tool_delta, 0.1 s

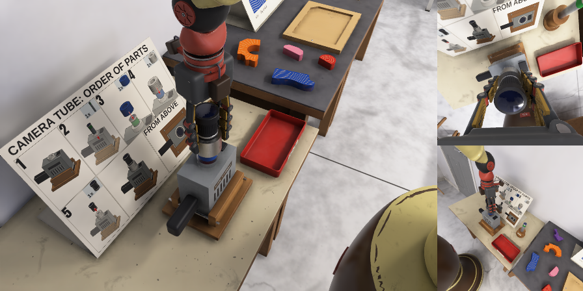R -22 534 490, 1 100 0, 73 -1 69, 54. Camera 756, 0 75 66, 100 0 0

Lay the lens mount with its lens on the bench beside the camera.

R494494473500499502491
